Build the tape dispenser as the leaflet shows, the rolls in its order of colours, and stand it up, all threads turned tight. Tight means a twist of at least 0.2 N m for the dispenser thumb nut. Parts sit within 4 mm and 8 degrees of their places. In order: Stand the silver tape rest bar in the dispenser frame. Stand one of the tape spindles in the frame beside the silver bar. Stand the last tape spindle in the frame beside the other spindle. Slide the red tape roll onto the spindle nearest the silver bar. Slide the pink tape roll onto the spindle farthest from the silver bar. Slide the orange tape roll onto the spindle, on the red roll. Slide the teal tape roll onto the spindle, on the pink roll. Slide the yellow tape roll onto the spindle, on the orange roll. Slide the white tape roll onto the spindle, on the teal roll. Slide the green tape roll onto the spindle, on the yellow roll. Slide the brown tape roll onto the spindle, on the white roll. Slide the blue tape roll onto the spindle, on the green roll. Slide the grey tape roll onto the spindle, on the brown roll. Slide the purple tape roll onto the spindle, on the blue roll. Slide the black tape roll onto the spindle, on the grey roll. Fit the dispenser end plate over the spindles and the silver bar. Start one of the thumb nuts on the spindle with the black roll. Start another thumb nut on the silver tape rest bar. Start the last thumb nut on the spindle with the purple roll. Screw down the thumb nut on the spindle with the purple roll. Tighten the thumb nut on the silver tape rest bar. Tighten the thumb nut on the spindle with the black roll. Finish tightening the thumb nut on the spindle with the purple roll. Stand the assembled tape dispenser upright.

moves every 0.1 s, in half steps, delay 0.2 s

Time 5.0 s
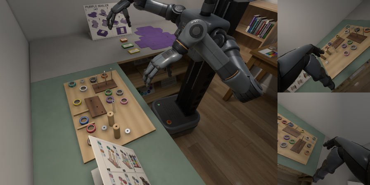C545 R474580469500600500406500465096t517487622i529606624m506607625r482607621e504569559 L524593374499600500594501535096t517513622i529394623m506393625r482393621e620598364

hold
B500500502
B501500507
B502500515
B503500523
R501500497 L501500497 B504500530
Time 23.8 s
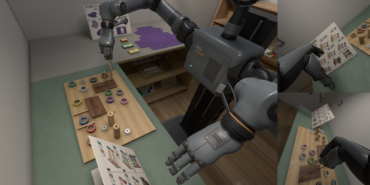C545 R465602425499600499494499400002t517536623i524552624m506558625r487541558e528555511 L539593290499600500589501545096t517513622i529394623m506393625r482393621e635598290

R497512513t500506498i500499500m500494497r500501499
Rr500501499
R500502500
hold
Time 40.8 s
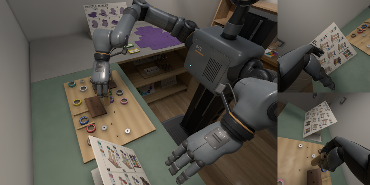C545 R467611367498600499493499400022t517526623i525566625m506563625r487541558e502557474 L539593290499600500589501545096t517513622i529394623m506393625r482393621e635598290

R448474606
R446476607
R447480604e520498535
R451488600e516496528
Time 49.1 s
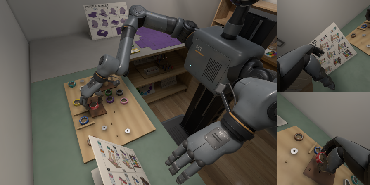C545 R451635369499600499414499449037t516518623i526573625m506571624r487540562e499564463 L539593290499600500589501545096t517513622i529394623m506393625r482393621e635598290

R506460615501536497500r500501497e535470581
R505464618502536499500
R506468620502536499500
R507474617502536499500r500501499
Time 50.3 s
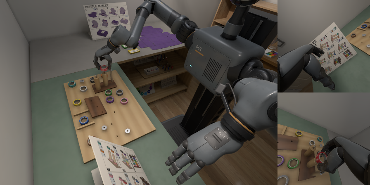C545 R454622425500600501400500506037t516519623i526573625m506571624r487542557e520556504 L539594290499600500589501545096t517513622i529394623m506393625r482393621e635598290

R500500500
R500502500
R499512498508502498500
R496522497515502499500
R496530497511500499500e483500479
R500536500e490502489
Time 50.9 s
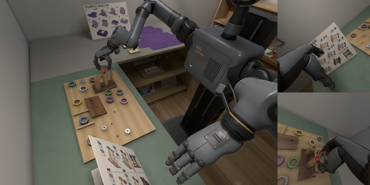C545 R454623425500600503400500507037t516519623i526573625m506571624r487542557e518557503 L539593290499600500589501545096t517513622i529394623m506393625r482393621e635598290

R501542502e492506493
R503552501e489514492
R500560500e487520491
R499566498e484522490
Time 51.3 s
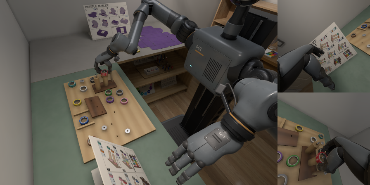C545 R453632425501600508400500507037t516519623i526573625m506571624r487542557e515557500 L539593290499600500589501545096t517513622i529394623m506393625r482393621e635598290

R500558500e487520491
R501542502e491514491
R501522502
hold
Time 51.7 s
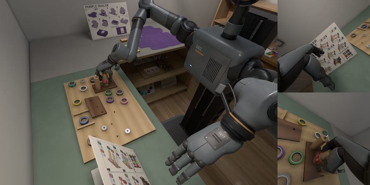C545 R453645425501600508400501507037t516519623i526573625m506571624r487542557e512562498 L539594290499600500589501545096t517513622i529394623m506393625r482393621e635598290

hold
hold
R500500500t501506499i500497499m500497499
R500502500t501500500i500499500m500499500
Rt500499500i500501500m500501500
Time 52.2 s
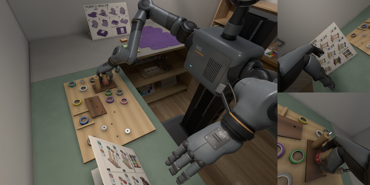C545 R453648425501600508400500507037t516519623i526573625m506571624r487542557e512563497 L539593290499600500589501545096t517513622i529394623m506393625r482393621e635598290

Rt500499500i500502500m500502500
R500498500t500499500i500503500m500503500
R500492500t500498500i500503500m500503500
R500470500501496502500t500492500i501508500m500510500r500499504
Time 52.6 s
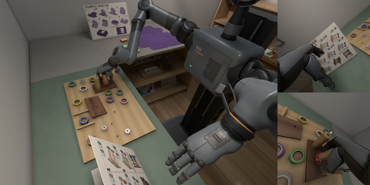C545 R453648425501600508400500507041t517516623i526575625m506573625r487542557e512563497 L539593290499600500589501545096t517513622i529394623m506393625r482393621e635598290

R502446499500490500500t500491500i501510500m500511500r500499505
R506416495500484500500t500493500m500509500r500499505
R513396489498476501500t500497500r500499506
R529398472497462499500
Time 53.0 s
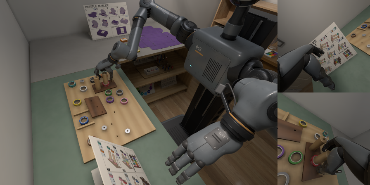C545 R454639425500600508400500501058t517509624i527584625m506583625r487541561e514561499 L539594290499600500589501545096t517513622i529394623m506393625r482393621e635598290

R546422453497450499500
R558480438497440499500e512492510
R564536430496436497500r500500501e496500497
R565570432496434496500
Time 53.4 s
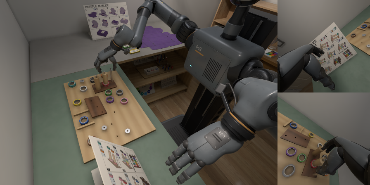C545 R461620417497600505405499470062t517507624i527586625m506586625r487540566e521556505 L539593290499600500589501545096t517513622i529394623m506393625r482393621e635598290

R563584433496434496500
R564584435496436496500
R562574436496438496500
R553552445496448497500
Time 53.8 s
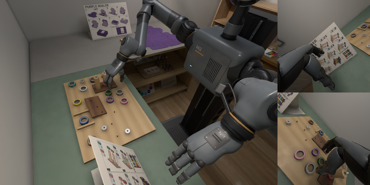C545 R475635402498600503431501428062t517507624i527586625m506586625r487540567e518558503 L539593290499600500589501545096t517513622i529394623m506393625r482393621e635598290

R540530460496464497500e479502470
R522514478498482496500e488496479
R506504495499494498500
hold
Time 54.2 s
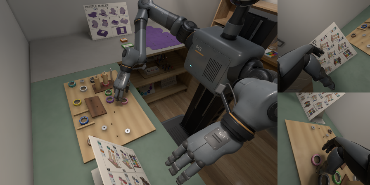C545 R485645391500600500459500409062t517507624i527586625m506586625r487540567e511561496 L539594290499600500589501545096t517513622i529394623m506393625r482393621e635598290

hold
R500524500t500503500i500497500m500497500
R502546499t500505500i500495500m500495500
R502546499t500505500m500495500
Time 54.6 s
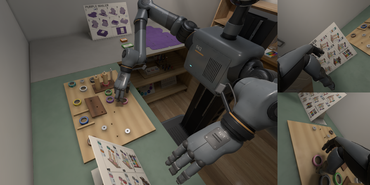C545 R486645391500600500460500408062t517507624i527586625m506586625r487540567e511561495 L539593290499600500589501545096t517513622i529394623m506393625r482393621e635598290

R500530500t500505500i500495500m500495500
R501514502t500504500i500495500m500495500
Rt500504500i500495500m500495500
R500500500t500504500i500495500m500495500
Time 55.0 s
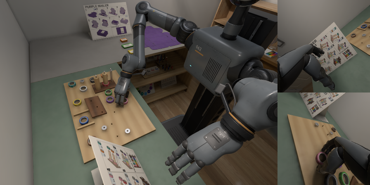C545 R486654391500600500460500408050t517513624i527580625m506580625r487540567e509566494 L539594290499600500589501545096t517513622i529394623m506393625r482393621e635598290

Rt500504500i500495500m500495500
Rt500504500i500495500m500495500
R500496500t500504500i500495500m500495500
R500476500t500501500i500499500m500499500
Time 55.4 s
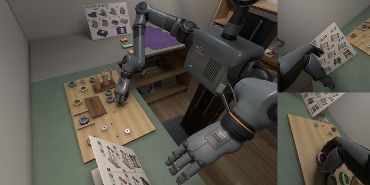C545 R486654391500600500460500408040t517517624i526574625m506574625r487540567e509566494 L539594290499600500589501545096t517513622i529394623m506393625r482393621e635598290

R497454504500498500500t501506499i500498499m500498499r500500499
R470436517500492500500t501511498i500496499m500496498r500500497
R443428533500486500500t501513498i500495499m500495498
R427428541500482500500i499493499m500494498r500500497
